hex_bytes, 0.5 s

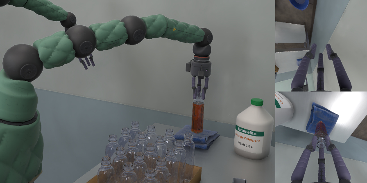R 265 418 1412, 0 100 0, -92 0 -39, 26. L -236 359 1723, 36 91 20, -25 -11 96, 32. Camera 621, 0 28 96, 100 -2 0

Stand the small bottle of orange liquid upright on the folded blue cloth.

8058018B1800800800C86801801800800800800B05
